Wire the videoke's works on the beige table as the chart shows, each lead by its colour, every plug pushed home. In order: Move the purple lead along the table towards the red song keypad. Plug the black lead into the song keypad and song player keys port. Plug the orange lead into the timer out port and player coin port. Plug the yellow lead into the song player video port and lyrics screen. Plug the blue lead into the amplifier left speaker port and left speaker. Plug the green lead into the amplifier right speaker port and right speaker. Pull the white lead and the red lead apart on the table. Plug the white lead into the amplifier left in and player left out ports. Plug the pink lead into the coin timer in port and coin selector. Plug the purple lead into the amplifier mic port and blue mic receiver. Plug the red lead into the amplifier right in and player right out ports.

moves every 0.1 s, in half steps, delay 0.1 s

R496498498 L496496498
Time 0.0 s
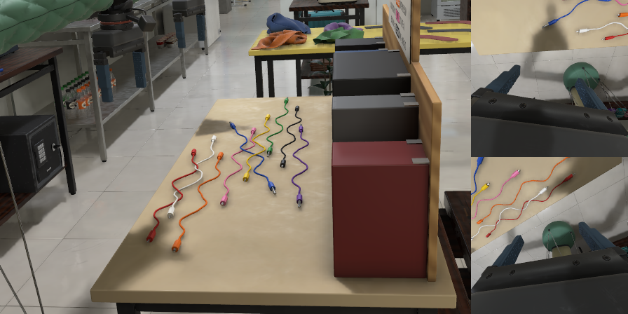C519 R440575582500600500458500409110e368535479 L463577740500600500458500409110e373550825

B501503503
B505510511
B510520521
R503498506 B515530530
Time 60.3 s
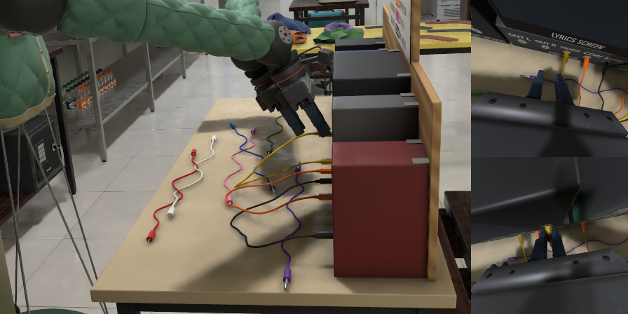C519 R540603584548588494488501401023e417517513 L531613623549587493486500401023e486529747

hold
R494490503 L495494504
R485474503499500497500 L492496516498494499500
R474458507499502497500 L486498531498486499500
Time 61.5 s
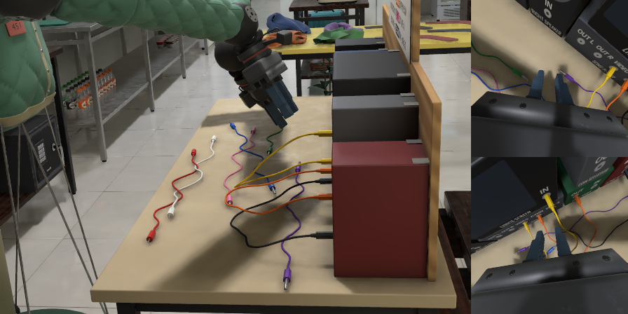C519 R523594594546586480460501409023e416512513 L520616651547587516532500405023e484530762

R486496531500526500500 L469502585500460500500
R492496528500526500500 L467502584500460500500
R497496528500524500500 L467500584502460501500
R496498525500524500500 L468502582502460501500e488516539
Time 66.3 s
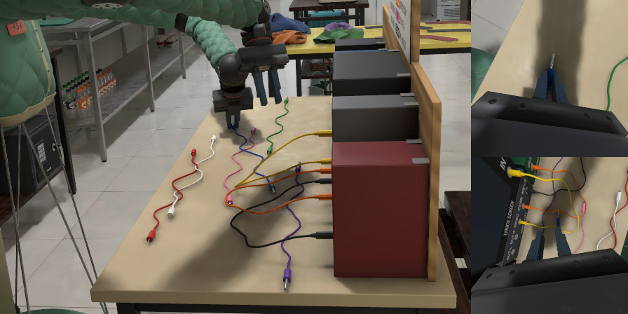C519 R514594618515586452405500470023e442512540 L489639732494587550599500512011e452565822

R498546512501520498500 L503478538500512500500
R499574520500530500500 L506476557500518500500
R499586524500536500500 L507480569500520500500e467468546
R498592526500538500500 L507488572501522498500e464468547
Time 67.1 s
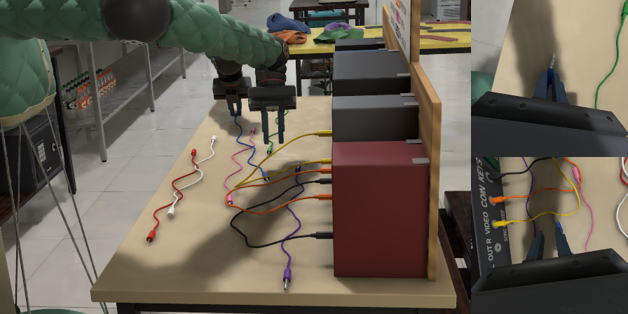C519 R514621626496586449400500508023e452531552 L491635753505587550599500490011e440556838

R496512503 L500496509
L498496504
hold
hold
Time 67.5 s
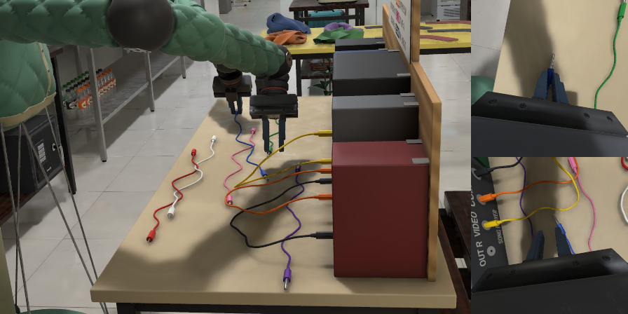C519 R514625627493586450401500513023e453534554 L492635756507587549599500486011e437555840

hold
hold
hold
R488506496500490500500
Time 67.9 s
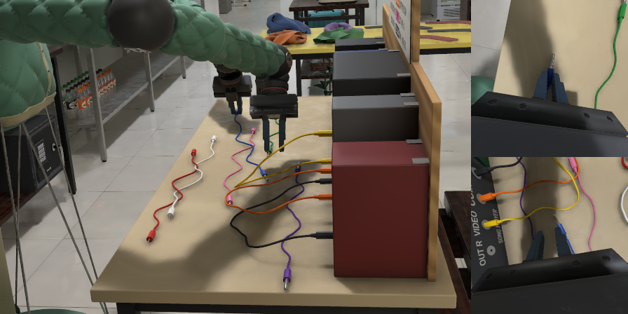C519 R514625627494586450401500513023e453534554 L492635757507587549599500487011e437555840

R480514496500478500500
R471522496502470501500
R470526498502468501500
R474540498500472500500
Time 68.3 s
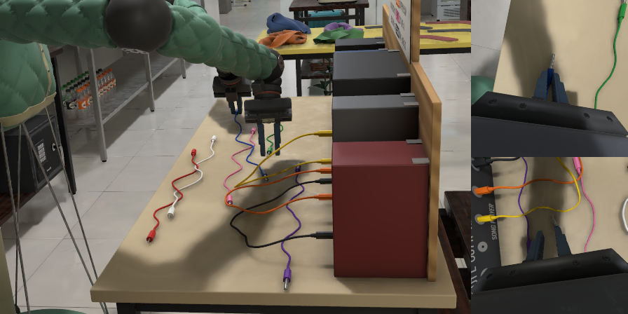C519 R511628626500586450400500500023e451534552 L492635756506587549599500487011e437555840

R482550500500480500500
R489544499500490500500e504522509
R496526500
R498510499
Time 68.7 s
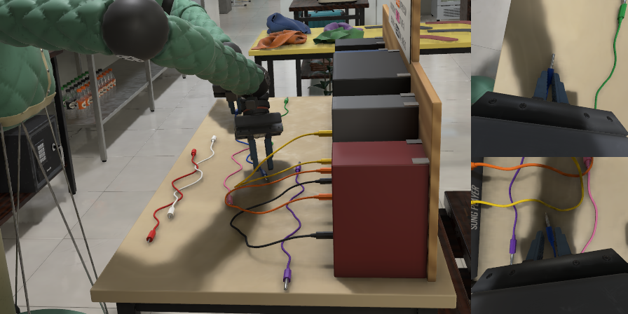C519 R507637626507587450401500485023e451537551 L492635756506587549599500487011e437555840

hold
hold
R498496499501500498477
R498498499
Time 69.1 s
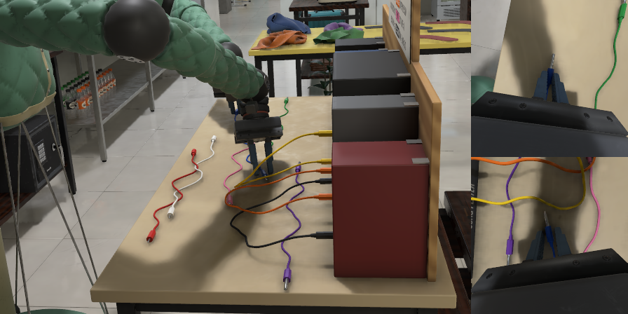C519 R507639626507586450401500485023e451538551 L492635756507587549599500487011e437555840

hold
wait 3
R497474501500498500500 L497480496501502498500
R498448504500494500500 L498462495501506498500
R501422514500490500500 L500442496500512500500
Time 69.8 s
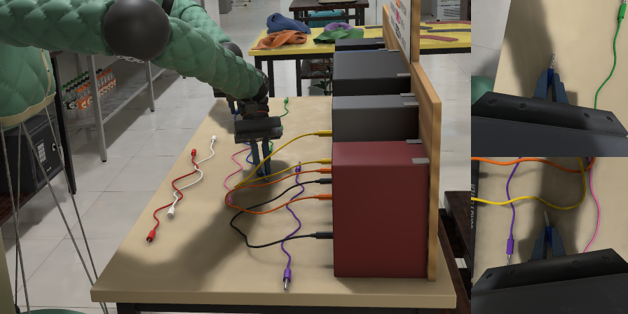C519 R508636627508587451401500484011e451535550 L492633756508587549599500486011e437554841

R503414529500486500500 L505434498502520501500e503472504
R508420554500478500500 L515432501502528501500e498470508
R513428575500472500500 L523434503500534500500e495468509
R515438583499468502500 L528438508500538500500
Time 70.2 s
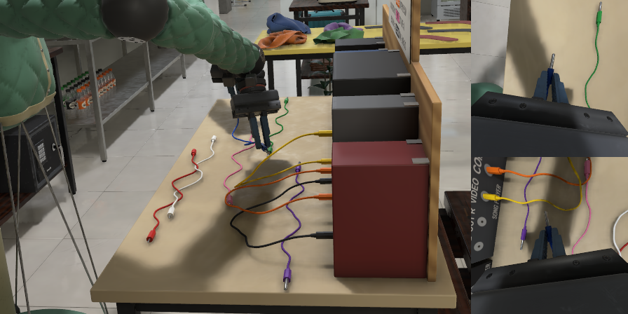C519 R509622633513587452403500475011e452528552 L494622756514586548596500473011e436549843

R515442583500470500500 L528440508500538500500
R515438583501468498500 L528438506500538500500
R515440587501468498500 L528440506501538498500
R513448586500470500500 L528448510501538498500
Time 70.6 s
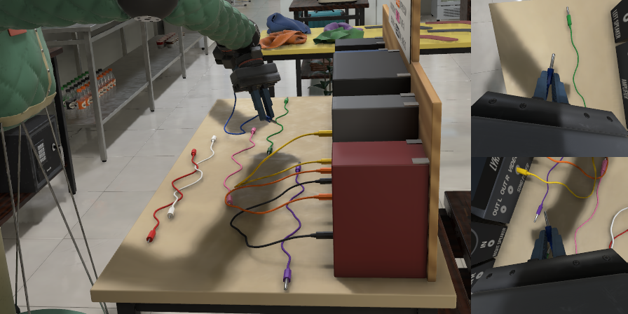C519 R512610650523586456411500453011e457520563 L500610758526587543585500448011e432543847

R515454592500470500500 L530452516500538500500
R517464597500470500500 L533462522500536500500e474478520
R517474601500472500500e525494581 L535472528500534500500
R518482607502472501500e526500588 L538482531500534500500
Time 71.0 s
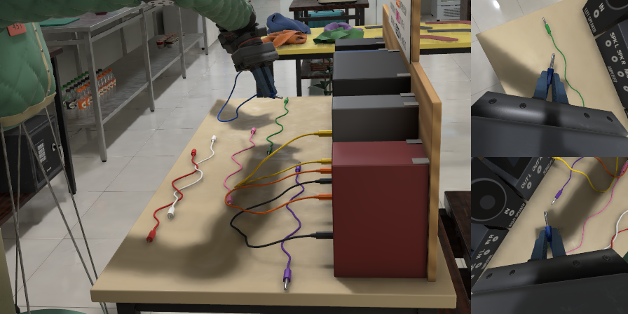C519 R516601669532586461423500436011e461516575 L506601761536587535569500428011e425538851

R517486609503474499500e524502592 L539488537498532499500
R517494613501474498500e522514595 L540494539499532497500
R517494613501474498500 L541494542501532498500
R517496613501474498500 L539494541500532500500
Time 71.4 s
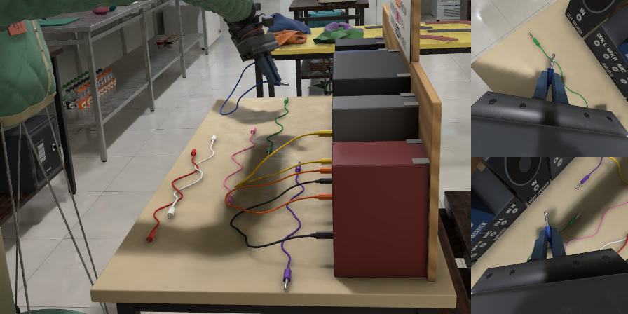C519 R521599695539586469439499421011e466515597 L516599770544587524548500412011e416535857

R517496613501472498500 L539494541500532500500
R516494610500472500500 L538494540500532500500
R516494610502474501500 L539494538501532498500
R515496612503474499500 L540494539499532497500
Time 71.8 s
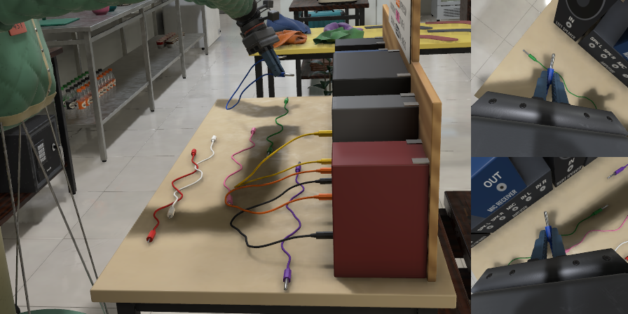C519 R525598718544587477455499411011e468517615 L525598779548587513526500404011e409535861

R518498611501474498500 L542496540498530499500
R522506600501476498500 L539502537500528500500
R527516591501478498500 L544514532500526500500
R534530572501482498500 L548530525500522500500
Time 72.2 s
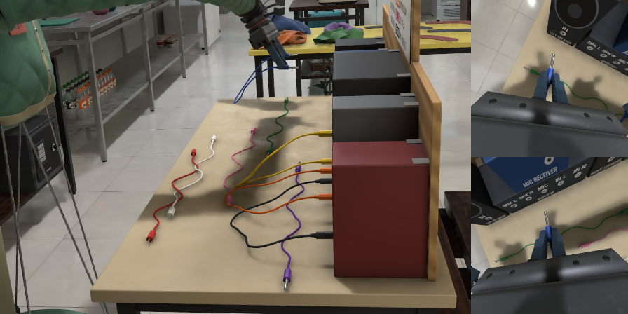C519 R530600741547587485471499404011e468520633 L534599787550587502505500400011e407535862

R543544556503484499500 L551544518500520500500
R551562541502486501500 L555560511501516498500
R558574526501490498500 L559572508501512498500
R560582518501492498500 L559580504501508498500e561524466
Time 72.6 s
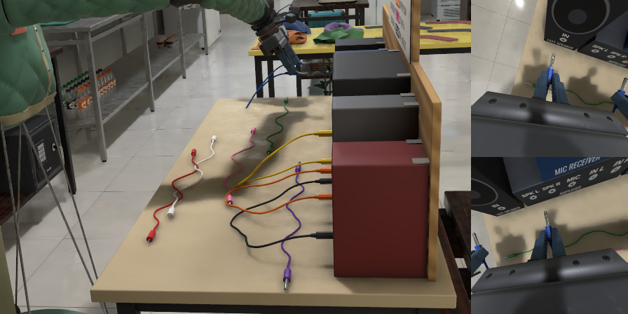C519 R540610753548587490481500402011e466530645 L545610791550587496492500400011e413539858

R558580510501494498500 L555578502500506500500
R546564506501496498500 L545562501500506500500
R531544501501496498500 L530542500
R516522499 L513520500501502498500
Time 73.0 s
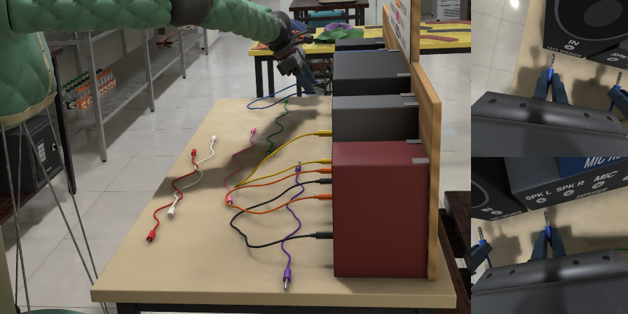C519 R550624756549587492485500401011e465540651 L556624792549587494487500401011e421542854

R506508497 L504508497
L501500498
R499500497
hold
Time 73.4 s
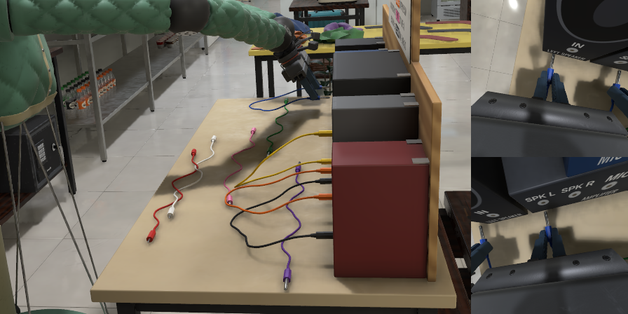C519 R553628756550587493486500401011e464542653 L558628792550587493486500401011e423543853

hold
hold
R506496497500498500500
R516494495
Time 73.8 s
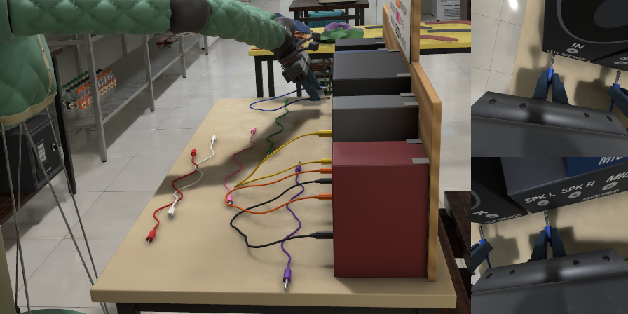C519 R553628756549587493486500401011e464543653 L558628792550587493486500401011e423543853

R521496495
R518496496
R518496496
R522494493
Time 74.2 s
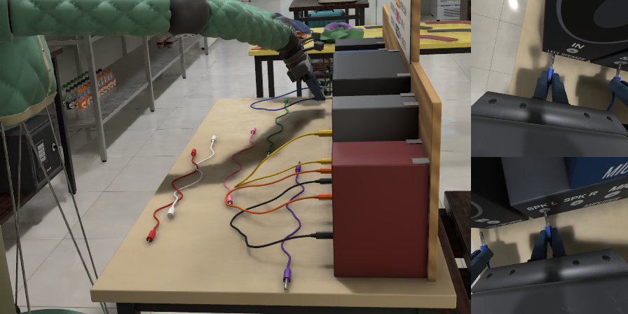C519 R557628755549587493487500401011e463544656 L558628792550587493486500401011e423543853

R524496492
R519496494
R516498495
R512498495e483534536
